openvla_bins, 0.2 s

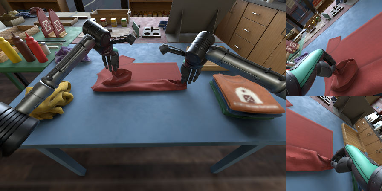R 178 -66 538, 1 70 71, 36 -67 65, 0, tips 16 44 122, 20 58 127, 3 53 125, -12 48 122, -28 50 109. L -129 -123 577, 1 71 70, 5 70 -71, 0, tips 10 -50 120, 18 -57 126, 3 -58 127, -12 -49 122, -28 -51 109. Base. Head 0 30. Camera 379, 0 -70 -71

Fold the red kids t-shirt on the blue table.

128 128 129 128 132 131 0 128 128 128 128 128 128 128 128 128 128 128 128 128 128 128 128 127 133 128 127 127 0 128 128 128 128 128 128 128 128 128 128 128 128 128 128 128 128 128 128 128 128
